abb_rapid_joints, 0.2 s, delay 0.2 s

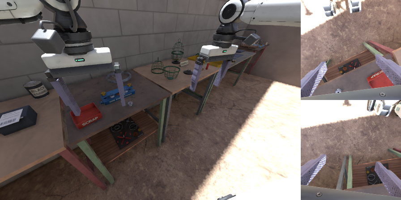R joints -30 128 36 86 122 -92 17, 456 -406 1074, 0 0 -100, 0 100 0, 128. L joints 121 16 -95 84 -61 97 -112, 438 41 1091, 0 0 -100, 0 100 0, 128. Torso joints 325. Base. Camera 152 -29 1307, 75 -26 -61, -33 -94 0
T_ROB_R: MoveAbsJ [-30.2,127.7,35.9,85.7,121.9,-91.7,17.4], vmax, fine, tool0;
T_ROB_R: g_MoveTo 128.0;
T_ROB_L: MoveAbsJ [120.9,16.4,-95.0,83.9,-60.9,97.1,-112.1], vmax, fine, tool0;
T_ROB_L: g_MoveTo 128.0;
Set_torso [325.0];
Set_base [0.0,0.0,0.0];

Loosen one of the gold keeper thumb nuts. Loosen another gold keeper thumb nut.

T_ROB_R: MoveAbsJ [-31.2,128.5,36.1,84.9,122.2,-91.5,17.2], vmax, fine, tool0;
T_ROB_L: MoveAbsJ [120.7,16.5,-95.1,83.5,-61.1,97.1,-112.5], vmax, fine, tool0;
Set_base [5.1,-0.2,-2.3];
